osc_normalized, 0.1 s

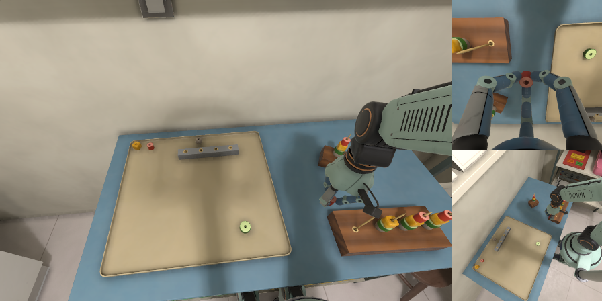R 248 -98 977, -5 -2 -100, 55 84 -4, 19, tips 0 -19 146, 15 8 147, -15 8 147. Base. Camera 50 201 1469, 61 -7 -79, -11 -99 0

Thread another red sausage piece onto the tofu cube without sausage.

[-0.024, -0.136, 0.047, 0.000, 0.000, 0.000, 0.94, 0.000, 0.000, 0.000, 0.000, 0.000, 0.000, 0.000, 0.000, 0.000, 0.000, 0.000, 0.000]
